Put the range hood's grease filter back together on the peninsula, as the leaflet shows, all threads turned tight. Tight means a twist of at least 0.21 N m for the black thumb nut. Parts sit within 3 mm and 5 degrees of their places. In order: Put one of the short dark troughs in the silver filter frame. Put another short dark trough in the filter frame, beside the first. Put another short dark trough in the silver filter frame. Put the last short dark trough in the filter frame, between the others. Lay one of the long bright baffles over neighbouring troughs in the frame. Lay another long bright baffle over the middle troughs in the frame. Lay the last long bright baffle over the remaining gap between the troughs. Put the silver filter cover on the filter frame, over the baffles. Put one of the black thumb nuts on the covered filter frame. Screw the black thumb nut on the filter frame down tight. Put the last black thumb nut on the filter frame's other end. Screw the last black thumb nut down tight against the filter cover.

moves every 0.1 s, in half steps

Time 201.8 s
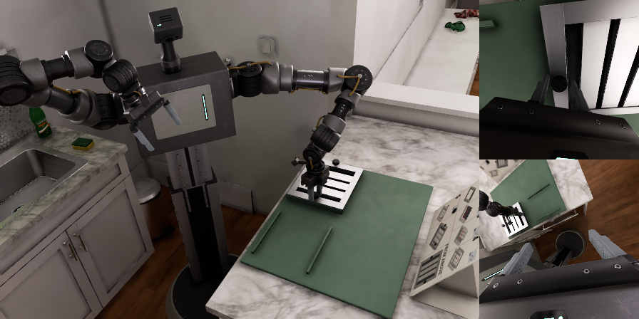C537 R432676518543590490437522425110e345612497 L550789564500600500574500567037e589686598

hold
L500500500500500500463
hold
hold
hold
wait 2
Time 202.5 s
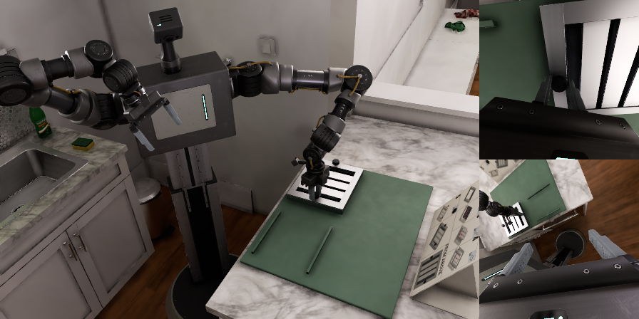C537 R432676518543590490437522425110e345612497 L550789564500600500574500567028e589686598

L500500500500524500500
L500500500500568500500
L500500500500604500500
L500500500500618500500e499496496
L500500500500620500500
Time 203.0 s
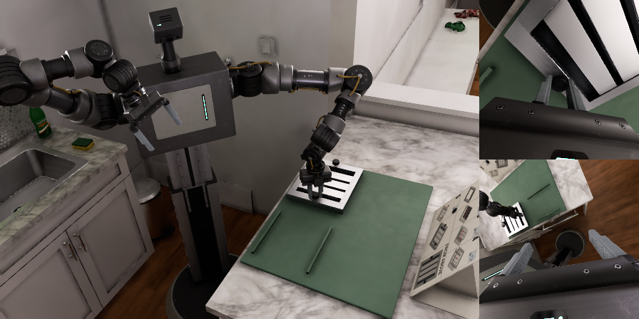C537 R432676518543590490437522425110e345612497 L550789564500600500600500503028e589686598

L500500500500618500500
L500500500500618500500
L500500500500618500500
L500500500500618500500e499496496
L498500499500618500500
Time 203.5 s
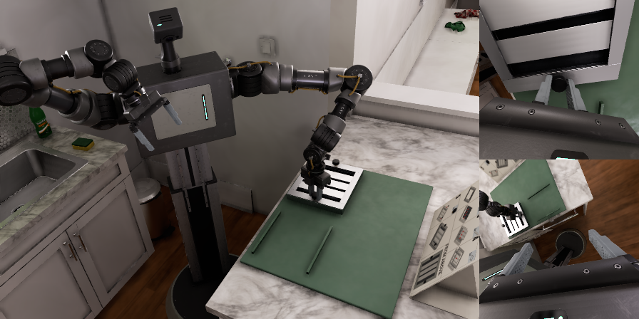C537 R432676518543590490437522425110e345612497 L550789564500600500554500416028e589685598

L498500499500620500500
L498500499500620500500
L498500499500618500500
L498500499500618500500
L498500499500618500500e503498499
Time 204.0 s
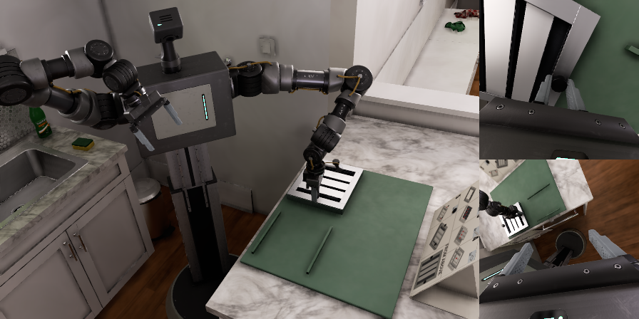C537 R432676518542590490437522425110e345612497 L550789564500600500456500410028e589686598

L500500500500618500500
L499500502500618500500
L499500502500618500500e501496498
L499500502500620500500
L499500502500618500500
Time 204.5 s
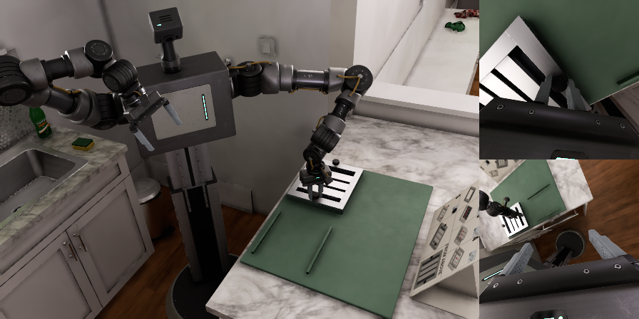C537 R432676518543590490437522425110e345612497 L550789564500600500400500492028e589685597

L500500500500620500500
L500500500500618500500
L500500500500618500500e501498498
L500500500500618500500
L500500500500616500500
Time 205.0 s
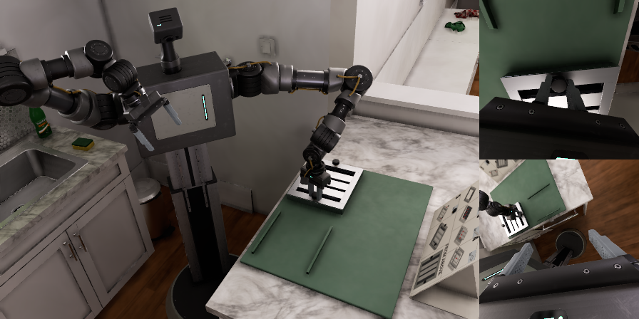C537 R432676518543590490437522425110e345612497 L550789564500600500442500581028e589685597

L500500500500618500500e501496498
L500500500500618500500
L500500500500618500500
L500500500500592500500
L500500500500548500500
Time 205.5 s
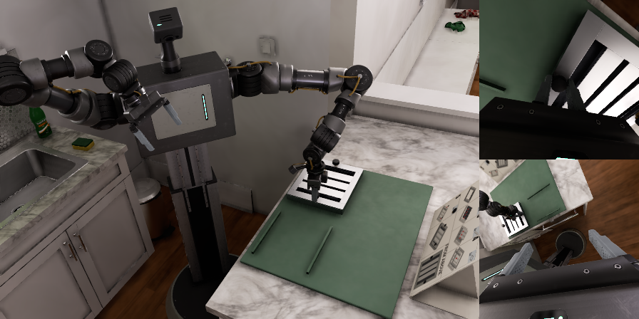C537 R432676518543590490437522425110e345612497 L550789564500600500529500596028e589685597

L500500500500516500500
hold
hold
L500500500500498500510
L500500500500498500509
L500500500500500500500
